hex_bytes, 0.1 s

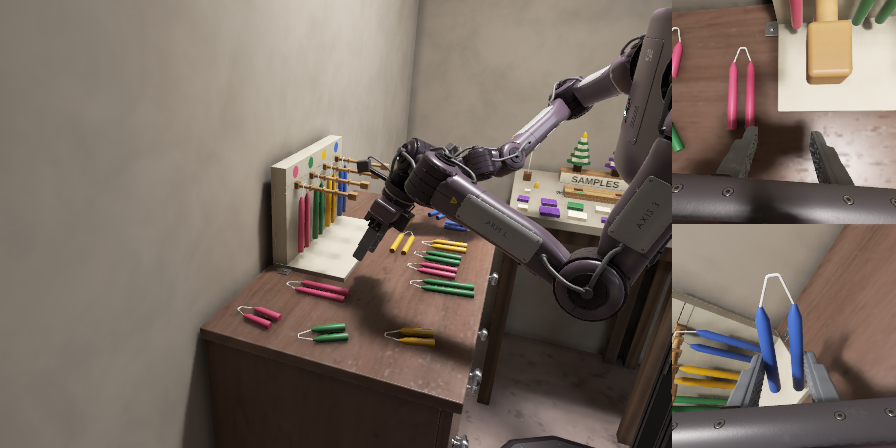R 178 405 1166, -85 44 30, 53 72 44, 39. L 73 423 853, -42 91 6, 43 15 89, 53. Base. Camera 501, 1 40 92, 100 -3 0

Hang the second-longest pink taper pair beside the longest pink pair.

79F7767CD83885B611FF08656FE8777A46EB7AE843800800800
